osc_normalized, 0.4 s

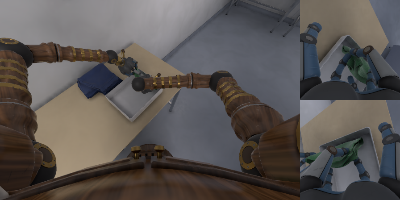R 649 -15 930, 56 -22 -80, -76 24 -60, 7, tips 0 -15 178, 115 0 177, 4 12 176, -116 0 177. L 786 97 932, 34 -43 -84, 64 -54 54, 2, tips 0 12 175, 115 0 177, 0 -10 173, -123 0 175. Base. Camera 103 -1 1704, 46 -2 -89, -3 -100 0

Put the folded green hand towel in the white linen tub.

[-0.063, 0.056, -0.130, -0.004, 0.002, -0.001, 1.00, 0.000, 0.000, 0.000, 0.000, 0.000, 0.000, 0.000, 0.000, 0.000, 0.000, 0.000, 0.000, -0.035, 0.031, -0.133, 0.028, 0.018, -0.002, 1.00, 0.000, 0.000, 0.000, 0.000, 0.000, 0.000, 0.000, 0.000, 0.000, 0.000, 0.000, 0.000, 0.000, 0.000, 0.000]
